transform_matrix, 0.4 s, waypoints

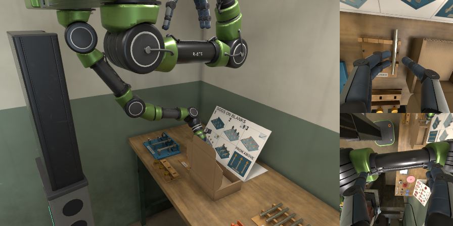R 261 -220 1630, 0 0 -100, 100 0 0, 126, tips 0 -75 146, 12 74 147, -12 74 147. L 610 19 929, 13 -10 -99, -15 -99 8, 23, tips 0 20 145, 12 -20 147, -12 -19 146. Base. Camera -189 -737 1642, 55 74 -39, 80 -60 0
right matrix: 0.000 1.000 0.002 0.261 1.000 0.000 0.001 -0.220 0.001 0.002 -1.000 1.630; gripper: 0.126; thumb: 0.000 -0.075 0.146; index: 0.012 0.074 0.147; middle: -0.012 0.074 0.147
left matrix: 0.981 -0.150 0.126 0.610 -0.138 -0.985 -0.101 0.019 0.139 0.081 -0.987 0.929; gripper: 0.023; thumb: 0.000 0.020 0.145; index: 0.012 -0.020 0.147; middle: -0.012 -0.019 0.146
base: 0.000 0.000 0.000

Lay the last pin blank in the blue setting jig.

right matrix: 0.000 1.000 0.001 0.261 1.000 0.000 0.002 -0.220 0.002 0.001 -1.000 1.630
left matrix: 0.982 -0.141 0.126 0.610 -0.129 -0.987 -0.099 0.019 0.138 0.081 -0.987 0.879
